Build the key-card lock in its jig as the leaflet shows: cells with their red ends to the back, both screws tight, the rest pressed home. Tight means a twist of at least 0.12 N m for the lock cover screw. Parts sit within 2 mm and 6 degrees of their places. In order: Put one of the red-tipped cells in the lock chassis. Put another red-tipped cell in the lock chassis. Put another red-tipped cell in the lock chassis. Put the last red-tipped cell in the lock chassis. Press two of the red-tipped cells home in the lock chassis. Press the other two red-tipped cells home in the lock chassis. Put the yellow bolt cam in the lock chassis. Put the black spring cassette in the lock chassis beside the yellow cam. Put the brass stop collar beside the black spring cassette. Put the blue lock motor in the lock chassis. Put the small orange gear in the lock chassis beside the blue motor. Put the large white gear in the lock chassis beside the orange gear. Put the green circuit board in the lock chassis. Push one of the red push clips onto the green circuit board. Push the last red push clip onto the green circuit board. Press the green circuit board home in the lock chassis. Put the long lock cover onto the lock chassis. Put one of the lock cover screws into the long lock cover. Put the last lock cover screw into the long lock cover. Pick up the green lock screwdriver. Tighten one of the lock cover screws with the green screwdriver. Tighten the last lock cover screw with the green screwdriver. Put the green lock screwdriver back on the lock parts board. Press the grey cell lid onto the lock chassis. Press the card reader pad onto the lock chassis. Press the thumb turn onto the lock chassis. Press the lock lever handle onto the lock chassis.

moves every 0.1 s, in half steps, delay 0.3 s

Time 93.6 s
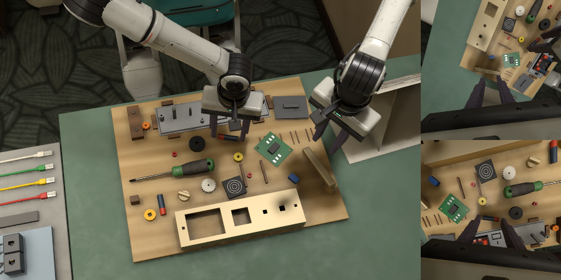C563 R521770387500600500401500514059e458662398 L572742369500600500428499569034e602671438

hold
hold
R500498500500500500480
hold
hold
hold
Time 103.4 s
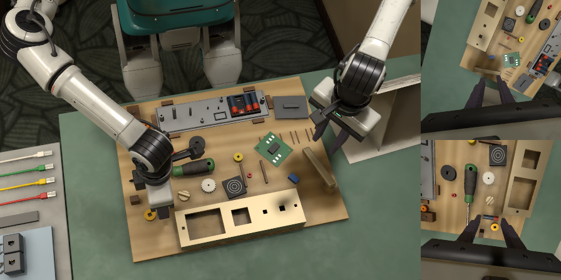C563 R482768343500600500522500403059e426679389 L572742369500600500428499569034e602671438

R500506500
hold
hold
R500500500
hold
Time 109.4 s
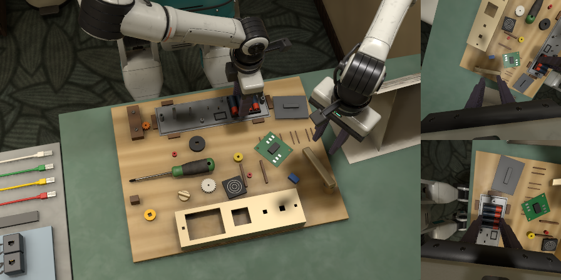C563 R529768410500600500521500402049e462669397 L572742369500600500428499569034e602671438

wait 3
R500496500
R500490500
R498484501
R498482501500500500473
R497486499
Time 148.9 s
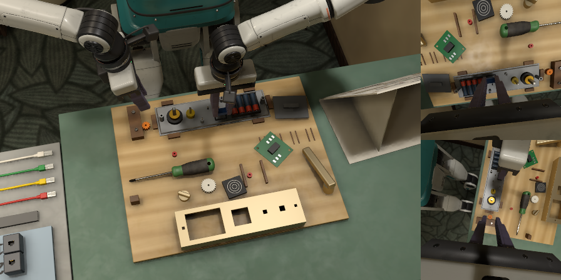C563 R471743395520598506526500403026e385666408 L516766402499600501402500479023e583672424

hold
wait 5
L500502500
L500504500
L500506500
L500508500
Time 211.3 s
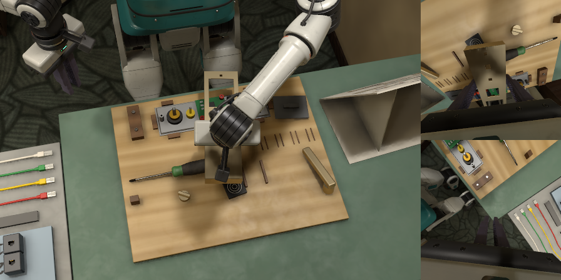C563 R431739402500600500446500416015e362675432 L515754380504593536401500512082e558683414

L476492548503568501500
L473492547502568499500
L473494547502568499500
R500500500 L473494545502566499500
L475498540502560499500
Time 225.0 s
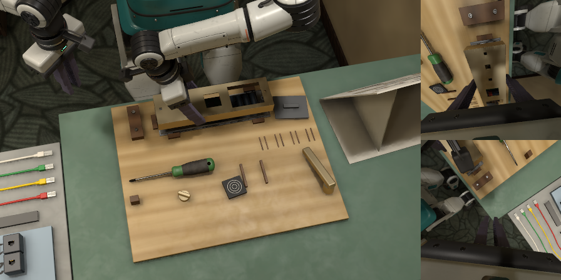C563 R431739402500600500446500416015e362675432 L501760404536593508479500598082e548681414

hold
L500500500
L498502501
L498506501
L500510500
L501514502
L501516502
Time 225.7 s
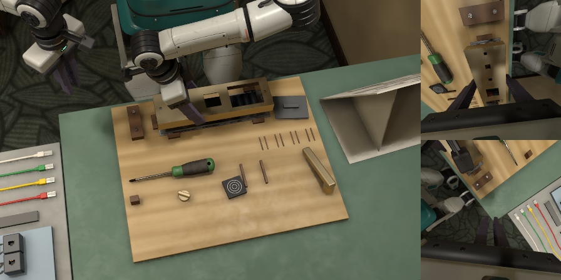C563 R431739402500600500446500416015e362675432 L501761404536593508479500598082e548681414

L500516500
L500516500
L500512500
L498506501
L498502501
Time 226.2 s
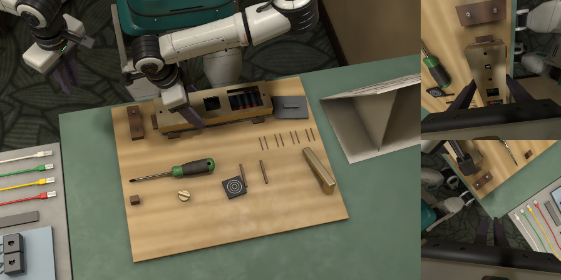C563 R431739402500600500446500416015e362675432 L501766404536593508479500598082e548684413

hold
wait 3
L502498499
L502500499
L500504500
L501506502
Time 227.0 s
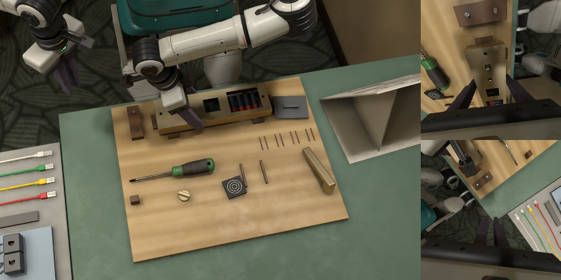C563 R431739402500600500446500416015e362675432 L501767404536593508479500598082e548684413

L501506502
L501508502
L500510500
hold
hold
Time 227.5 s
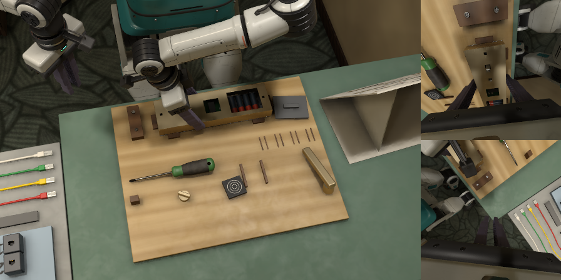C563 R431739402500600500446500416015e362675432 L501768404537593507479501598082e547685413

L501510502
hold
L501508502
L499508504
hold
L499506504
L501506502
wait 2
L500506500
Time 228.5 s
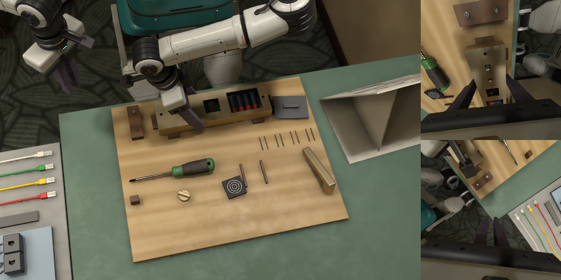C563 R431739402500600500446500416015e362675432 L501768404537593507478501598082e547685413

hold
hold
L501506502502500499500
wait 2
L501506504
hold
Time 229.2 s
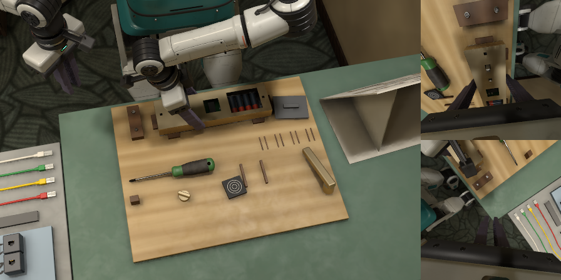C563 R431739402500600500446500416015e362675432 L501768404537593507478501598082e547685413

hold
L501506502
hold
hold
L500506500
hold
hold
hold
L501506502
hold
L501506504
hold
hold
L501506502
hold
L500506500
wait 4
L501506502
L501506504
hold
hold
L501506502
hold
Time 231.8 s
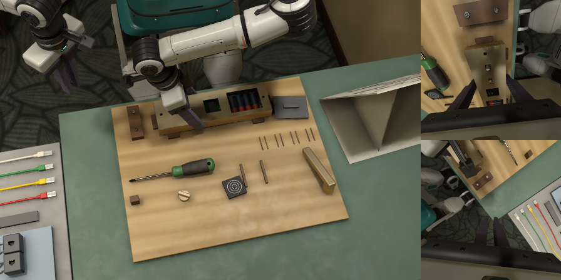C563 R431739402500600500446500416015e362675432 L501768404537593507478501598082e547685413

L500506500
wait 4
L501506502
hold
L501506504
hold
L501506502
hold
L500506500
hold
L502506499
hold
hold
hold
L500506500
L501506502
hold
L501506504
hold
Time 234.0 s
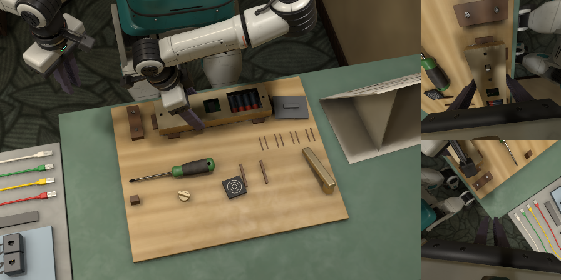C563 R431739402500600500446500416015e362675432 L501768404537593507478501598082e547685413

L501506502
hold
L500506500
L502506499
hold
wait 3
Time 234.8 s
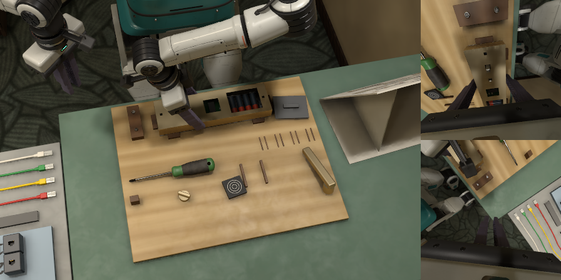C563 R431739402500600500446500416015e362675432 L501768404537593507478501598082e547685413

L501506502
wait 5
L502506499
hold
hold
L502502499
L502496499
L502486499
L500476500e496480501
L498474501
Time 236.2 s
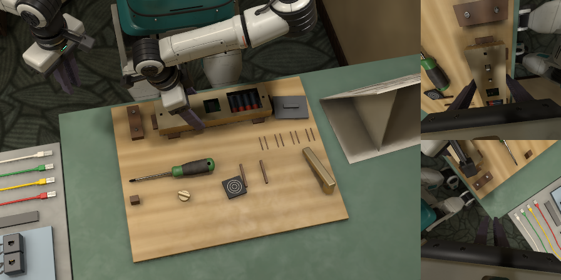C563 R431739402500600500446500416015e362675432 L501768404536593508478500598082e548685413

L498476501
L500482500
L500488500
L500494500
hold
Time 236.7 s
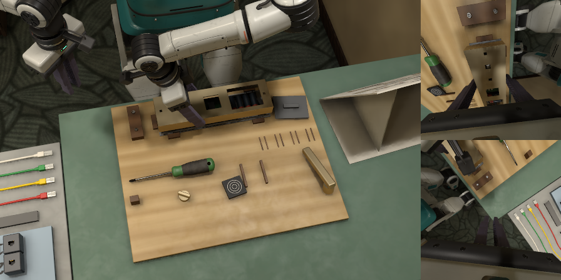C563 R431739402500600500446500416015e362674432 L501763404536593508478500598082e548681414

L500498500
hold
hold
hold
hold
L501498502
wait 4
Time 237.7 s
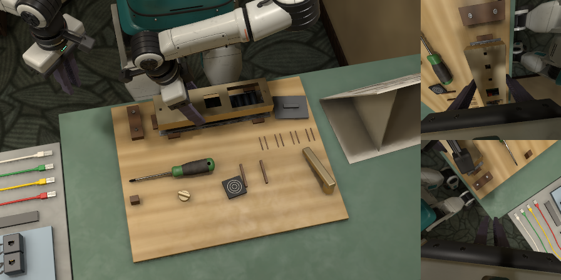C563 R431739402500600500446500416015e362674432 L501762404536593508479500598082e548680414

L500500500
L498502501
L498506501
L500510500
L500514500
L500516500
L500514500
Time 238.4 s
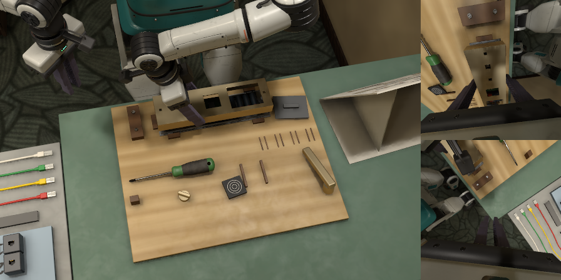C563 R431739402500600500446500416015e362674432 L501763404536593508478500598082e548681413

L500510500
L501506502
L501502502
L500500500
hold
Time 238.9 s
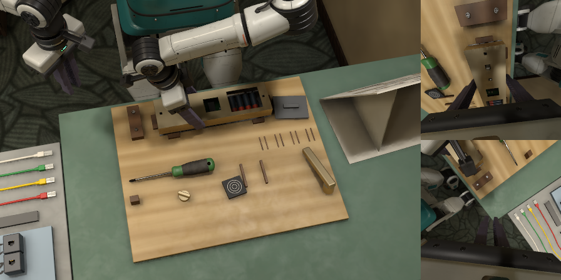C563 R431739402500600500446500416015e362674432 L501767404536593508478500598082e547683413

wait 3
L501502502
L501504502
L500506500
L500506500
L500504500
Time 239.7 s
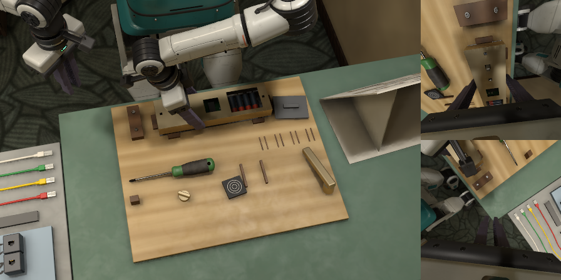C563 R431739402500600500446500416015e362674432 L501768404536593508479500598082e547684413

L500504500
hold
hold
L500502500
L500502500500500500510
L500500500500500500506
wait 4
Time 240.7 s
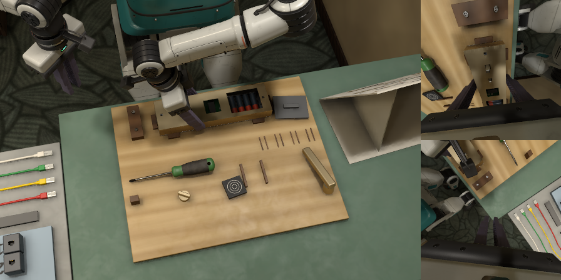C563 R431739402500600500446500416015e362674432 L501769404537593508478500598082e547684413

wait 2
L500488500
R502502499 L500470500
R515508501 L504450501500498500500
R534520501 L510438505503492501500
R561536501 L526440508508482506500
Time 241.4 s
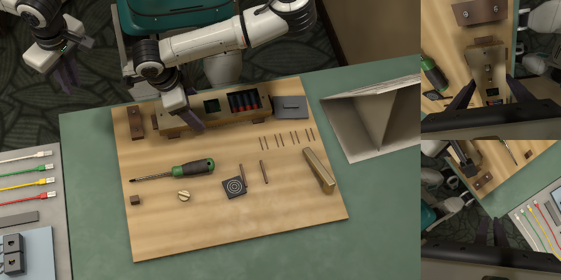C563 R431739402500600500446500416015e362674432 L501767404537593508479500598088e547683413

R582548500 L542450513513472508460
R589550502497502499500e579460419 L559462520517460513460
R585548502e582470424 L569472526518450517460
R572540502499500498500e572484438 L574476526517446520465
R557532500e561492455 L575476524516446522500
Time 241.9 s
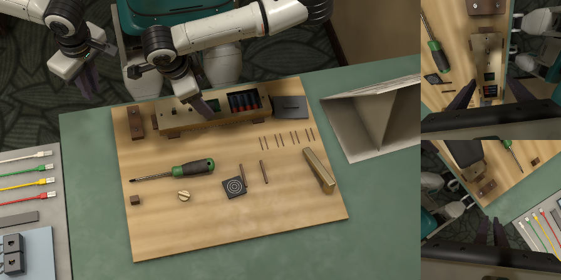C563 R446748402499600500446500416015e377665415 L508752406529594520463492593087e563677415

R538522500e537502471 L572474521512446523500
R523512501e518504484 L572474521510446524500
Re509498495 L571474519509446527500
R504500499499500498500 L573474516507446527500
R500500500 L574474514502446527500
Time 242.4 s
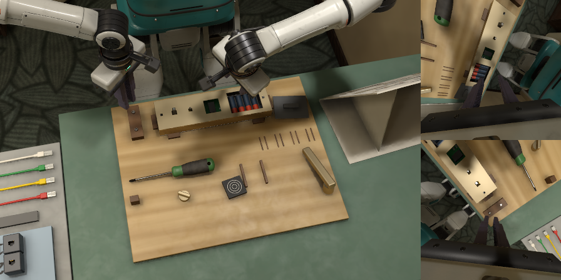C563 R461757403499600500445499416015e392663404 L528745413493592538427470561043e598680432

L573474512500446525500
L575474509498446526500
L576472507494448525500
L573474505491450524500
L569476505490452522500
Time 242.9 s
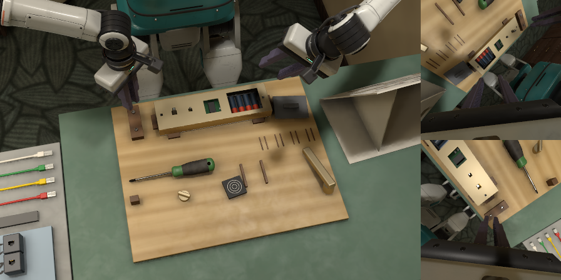C563 R462758403500600500445500416015e391663404 L550737417449583522417445515043e622686467

L559480501491460518500
L547482501494470513500
L530490501496480508500
L519494500497488503500
L509498501498494501500
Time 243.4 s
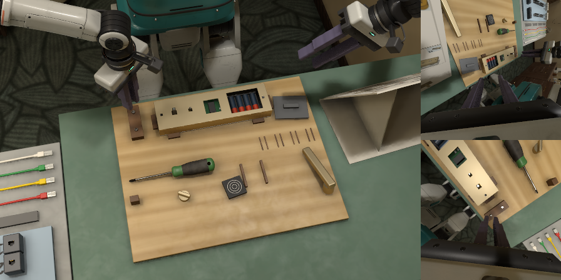C563 R462758403500600500445500416015e391663404 L568731419431572491429431488043e626689499

hold
hold
hold
R500508500
R500516500
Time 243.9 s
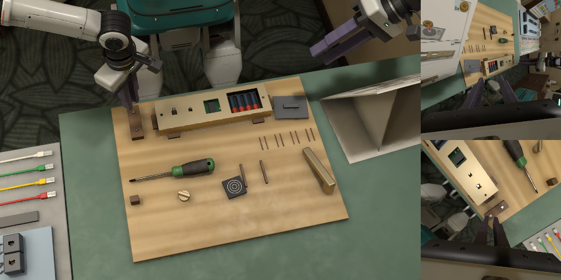C563 R462758403500600500445500416015e392663404 L570730419431571485431429485043e625689503

R500528500
R503534501
R502532499
R500528500
R500522500
R500516500
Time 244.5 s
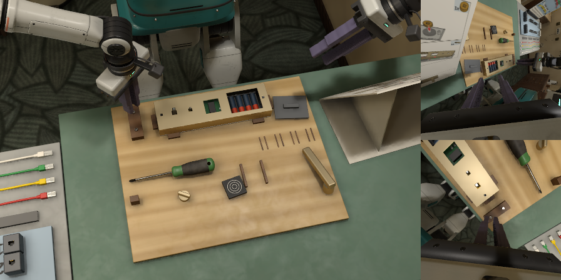C563 R462765403500600500445500416015e393666401 L570730419431571485431430485043e625689503

R499508498
R500504500
hold
R500502500
hold
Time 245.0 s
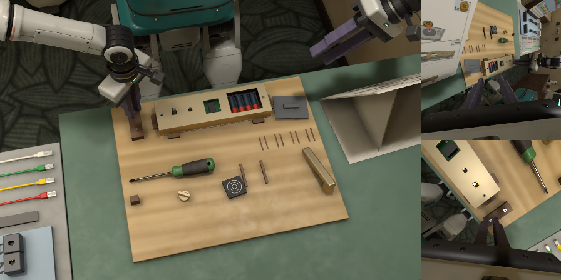C563 R462769403500600500445500416015e394668400 L570730419431571485431430485043e625689503

hold
R500500500500500500486
hold
hold
hold
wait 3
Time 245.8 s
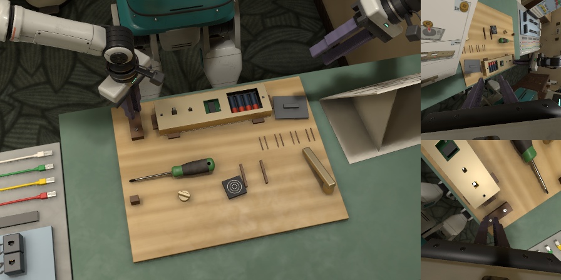C563 R462769403500600500445500416008e394669400 L570730419431571485431429485043e625689503

hold
R500490500
R500480500
R506468500
R516458497
R532458494
R549462488e546472487
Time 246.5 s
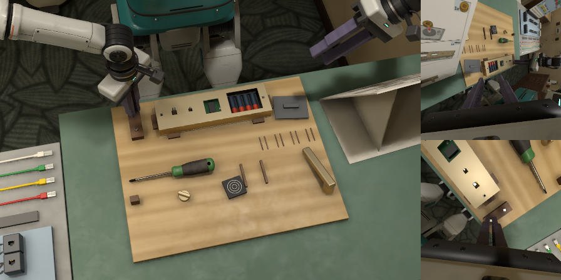C563 R462766403500600500445500416008e394667401 L570730419431571485431429485043e625689503

R561470486e561474482
R563480488
R549494490
R531506492
R513516496
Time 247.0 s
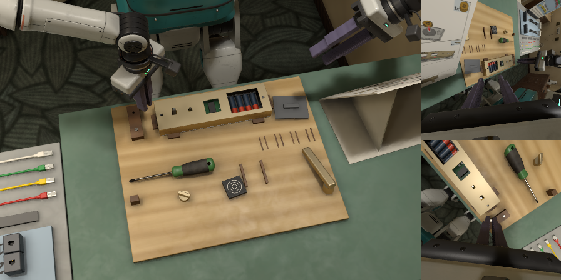C563 R474756400499600500445499416008e406661398 L570730419431571485431430485043e625689503

R504520499
R500518500
R500512500
hold
hold
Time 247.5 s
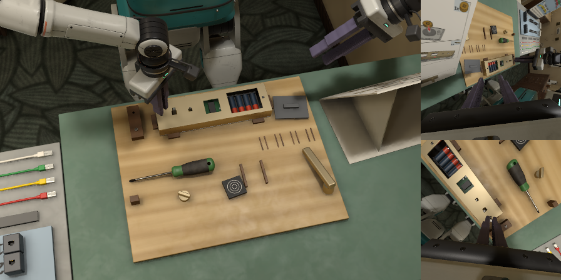C563 R480759399500600500445500416008e410663395 L570730419431571485431430485043e625689503

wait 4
R498502501
R498506501502498499500
R500508500
R500510500
R500512500
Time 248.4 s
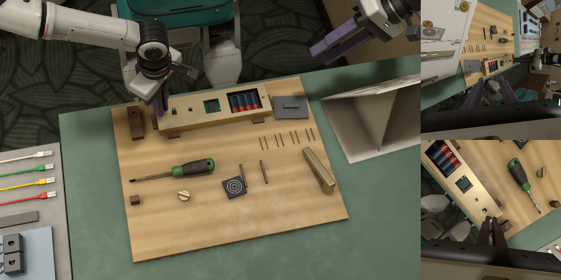C563 R479760399500600500446500416008e410663395 L570730419431571485431429485043e625689503

R500512500
R500508500
R500504500
hold
hold
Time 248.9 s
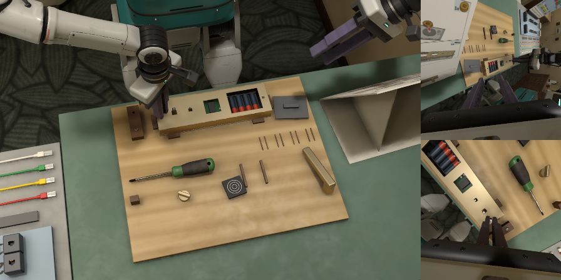C563 R480763399500600500446501416008e411665395 L570730419431571485431430485043e625689503

R500502500
hold
R500504500
R500504500
R500504500
hold
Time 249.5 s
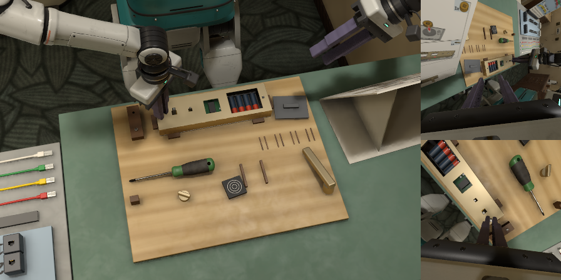C563 R480764399500600501446501416008e411665394 L570730419431571485431429485043e625689503

hold
hold
R500500500500500500510
R500500500500500500506
hold
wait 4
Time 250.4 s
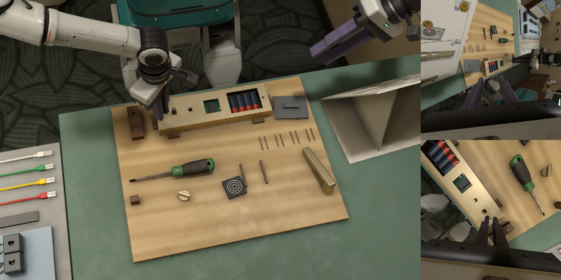C563 R480764399500600501446501416014e411665394 L570730419431571485431429485043e625689503

hold
R500494500
R498488501
R495480497
R492474494
R482478489
R467484483
R457492478e458496518
